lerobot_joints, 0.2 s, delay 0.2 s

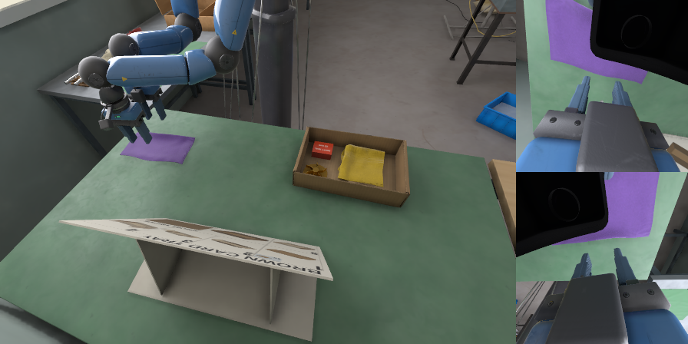R joints -29 6 101 0 -105 -12, 426 -22 93, 3 2 -100, 65 -76 1, 44. L joints -19 18 85 2 -104 -119, 515 57 92, -3 -2 -100, -65 76 0, 44. Torso joints 751. Base. Camera 564 770 578, -36 -53 -76, -76 64 -9
{"right_j1.pos": -29.3, "right_j2.pos": 6.0, "right_j3.pos": 101.1, "right_j4.pos": 0.0, "right_j5.pos": -105.2, "right_j6.pos": -11.6, "right_grip.pos": 47, "left_j1.pos": -19.2, "left_j2.pos": 18.2, "left_j3.pos": 84.5, "left_j4.pos": 1.8, "left_j5.pos": -103.7, "left_j6.pos": -119.5, "left_grip.pos": 47, "t1.pos": 750.7, "forward.pos": 0.0, "left.pos": 0.0, "turn_left.pos": 0.0}

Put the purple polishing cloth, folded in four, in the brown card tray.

{"right_j1.pos": -30.2, "right_j2.pos": 6.6, "right_j3.pos": 100.0, "right_j4.pos": 0.1, "right_j5.pos": -104.3, "right_j6.pos": -5.6, "right_grip.pos": 47, "left_j1.pos": -19.6, "left_j2.pos": 19.1, "left_j3.pos": 82.9, "left_j4.pos": 1.7, "left_j5.pos": -103.1, "left_j6.pos": -124.6, "left_grip.pos": 47, "t1.pos": 750.7, "forward.pos": 0.0, "left.pos": -0.2, "turn_left.pos": 0.0}
